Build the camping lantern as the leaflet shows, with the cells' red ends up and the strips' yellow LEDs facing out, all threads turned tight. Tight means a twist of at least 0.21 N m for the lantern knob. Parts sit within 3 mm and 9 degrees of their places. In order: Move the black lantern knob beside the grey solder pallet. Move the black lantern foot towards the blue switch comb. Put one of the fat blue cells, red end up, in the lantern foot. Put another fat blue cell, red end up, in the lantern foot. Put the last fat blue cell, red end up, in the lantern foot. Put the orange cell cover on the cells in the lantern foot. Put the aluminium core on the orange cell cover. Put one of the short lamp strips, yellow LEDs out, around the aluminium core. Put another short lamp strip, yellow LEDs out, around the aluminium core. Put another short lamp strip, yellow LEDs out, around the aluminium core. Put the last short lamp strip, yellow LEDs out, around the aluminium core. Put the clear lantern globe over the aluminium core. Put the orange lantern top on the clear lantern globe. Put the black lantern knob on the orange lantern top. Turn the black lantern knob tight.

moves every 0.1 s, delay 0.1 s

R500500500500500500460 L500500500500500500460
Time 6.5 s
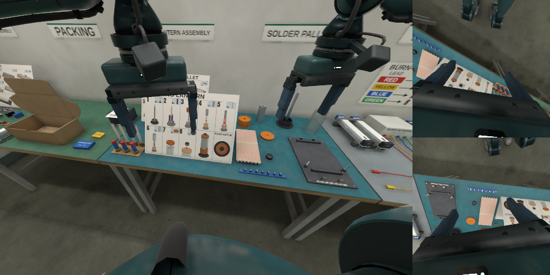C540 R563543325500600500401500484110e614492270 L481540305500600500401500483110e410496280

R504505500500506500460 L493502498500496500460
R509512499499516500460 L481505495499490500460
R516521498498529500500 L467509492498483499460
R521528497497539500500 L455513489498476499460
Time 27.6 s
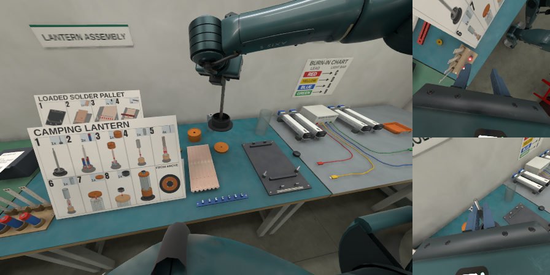C540 R518532368530550581594500466010e574492304 L376570282515598508550500413045e368541207

hold
B495499500
R500500499 B484495500
B469489501
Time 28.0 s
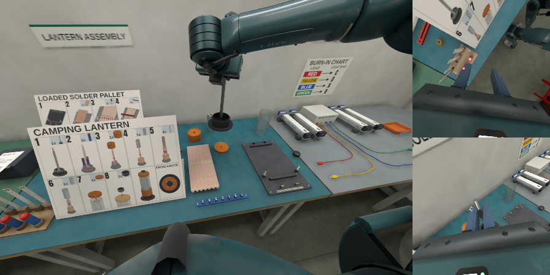C540 R518532368530550581594500466010e574492303 L376570282515598508550500413045e369541206

B457484501
B449481501
B447481500
B451482500
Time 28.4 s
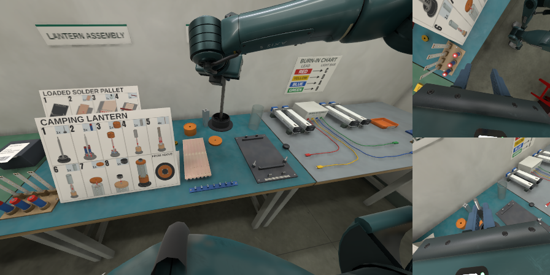C540 R518532368530550581594500465010e574492304 L376570282515598508550500413045e368541207

B460486500
B474490501
B490496501
hold
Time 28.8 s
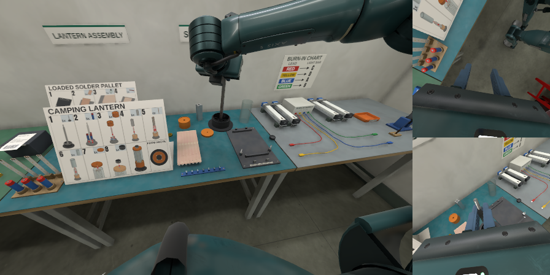C540 R518532368530550582594500466010e573492304 L376569283515598509550500413045e368541207

hold
hold
hold
hold
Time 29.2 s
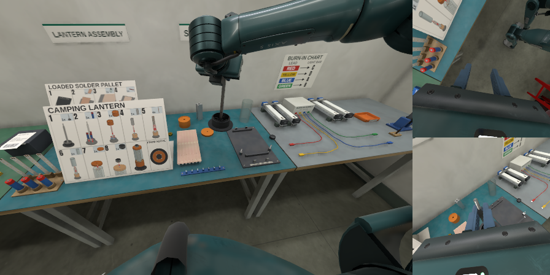C540 R518532368530550581594500466010e574492303 L376570282515598508550500413045e369541206

hold
R500501500 L500502500
R500506499e500507500 L500507500e500507500
R500514499e500515500 L500515500e500516500
R500521500e500521500 L500521500e500521499
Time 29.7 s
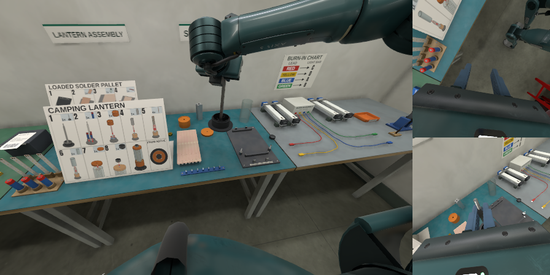C540 R518532368530550581594500466010e574492304 L376570283515598509550500413045e368541206

R500525500e500523501 L500526500e500522498
R500525500e500523501 L500526499e500522499
R500521500e500521500 L500522499e500522499
R500520499e500520500 L500521500e500521500
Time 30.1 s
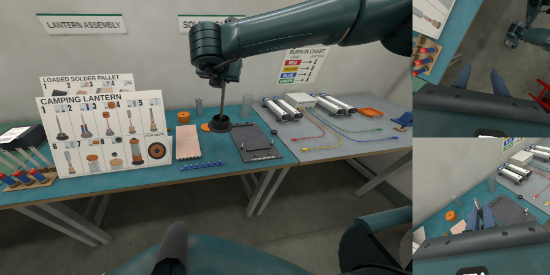C540 R518534368530550581594500466010e574494304 L376571283515598508550500413045e368542206

R500519499e500519500 L500520500e500520500
R500518499e500519499 L500518500e500519500
R500518500e500520499 L500519499e500520500
R500519500e500521499 L500520500e500521500
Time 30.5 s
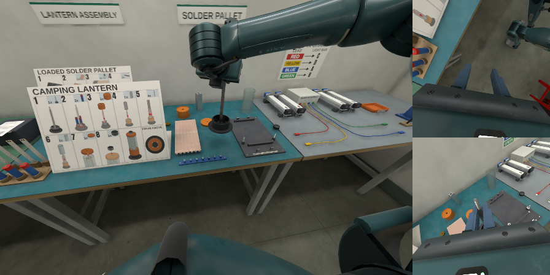C540 R518534368530550581594500466010e574493304 L376572283515598509550500413045e369541206

R499516500e500520499 L500517500e500521502
R499509499e500513498 L500510500e500516502
hold
hold
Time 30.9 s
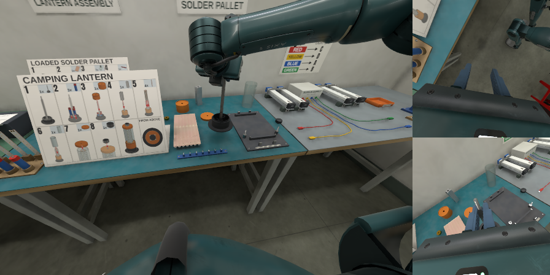C540 R518532368530550581594500466010e574492304 L376570282515598508550500413045e368541206

hold
hold
hold
R500511502
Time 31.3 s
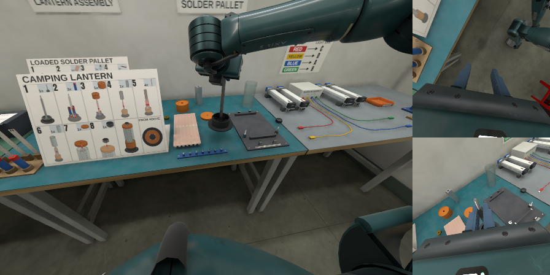C540 R518532368530550581594500466010e574492304 L376570282515598509550500413045e368541207

R500523504
R500532503
R499532501
R500527500
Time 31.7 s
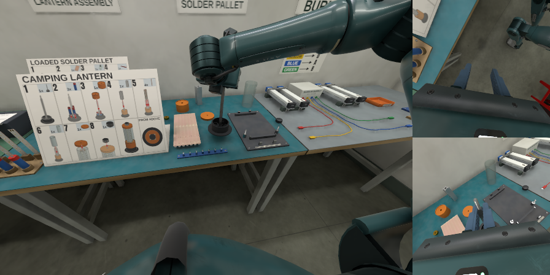C540 R518540370530550582594500466010e573495306 L376570282515598508550500413045e368541206

R500521500
R500513500
R500508499
R500505499
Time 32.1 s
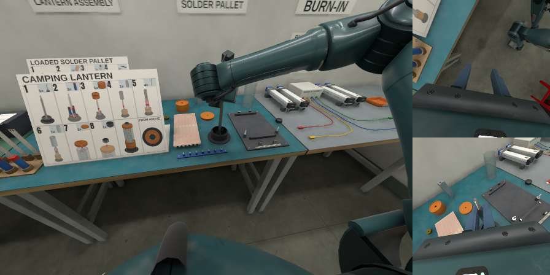C540 R518550370530550582594500466010e572500309 L376570282515598508550500413045e368541207

R500505500499501500500
R501505501
hold
R502506501498500501526 L500500500500500500491
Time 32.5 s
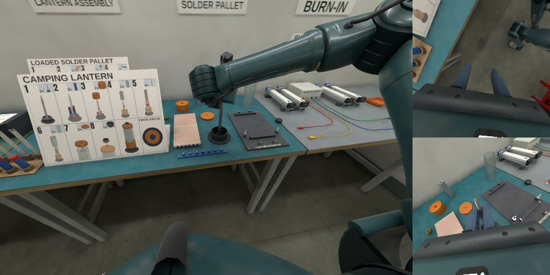C540 R518550370530549582594500465010e571500309 L376570283515598509550500413045e368541207

hold
hold
R500499500
hold
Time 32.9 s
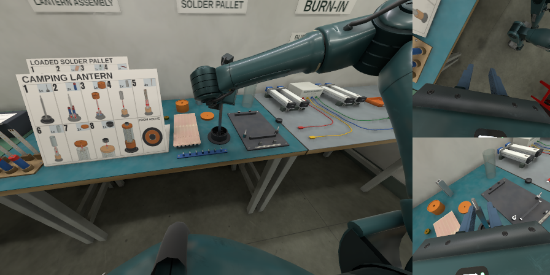C540 R518551370530550581594500465031e572500309 L376570282515598509550500413036e368541206

hold
R499499498 L500500501500499499500
R496497489 L498501506503491496500
R492494479e494491496 L495503512506482492500
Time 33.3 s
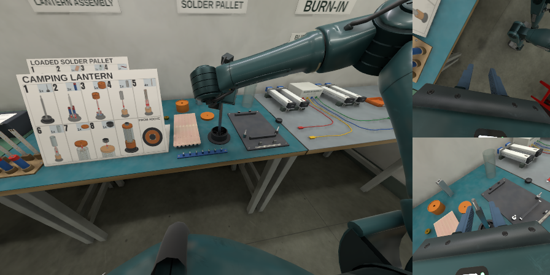C540 R518551370530550581594500465036e572500309 L376570283516598509550500414036e368541207

R489492472e491488495 L491504519511471488500
R489491469 L488504525516464485500
R491492465499499500500 L486504528520460486500
R499494464497498501500 L483504528522459489500
